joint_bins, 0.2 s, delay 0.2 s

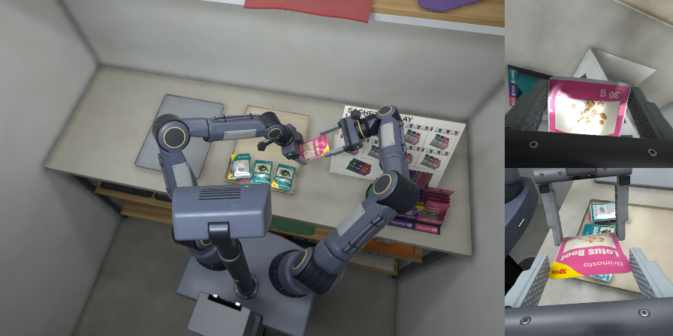R joints 13 40 13 69 25 95 67, 496 -127 253, -33 78 -53, 92 39 -1, 79. L joints -2 33 36 100 -27 40 -19, 465 -55 205, 20 -48 -85, 92 39 -1, 80. Torso joints 533. Base. Camera -159 -134 1305, 41 19 -89, 32 -95 -5

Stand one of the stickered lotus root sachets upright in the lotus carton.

128 128 128 126 128 130 128 180 129 127 129 128 129 129 128 214 128 128 128 128
